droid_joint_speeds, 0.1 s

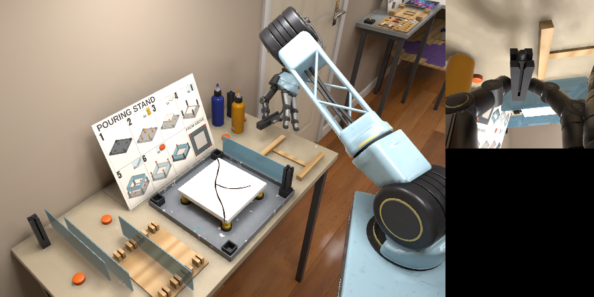R joints 36 65 -48 75 60 94 117, 499 -568 100, 19 53 -83, -88 47 10, 20, tips 0 -23 176, 30 105 172, 0 20 178, -30 99 175. Torso joints 551. Base. Camera 251 622 897, 27 -73 -62, -94 -35 0

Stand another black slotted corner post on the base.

[-0.04, -0.33, -0.07, -0.04, -0.20, 0.23, 0.16, 0.97, 0.000, 0.018, -0.011, 0.000, -0.011, 0.010, 0.000, -0.015, -0.005, 0.000, -0.012, 0.006, 0.000, 0.000, 0.000, 0.00]
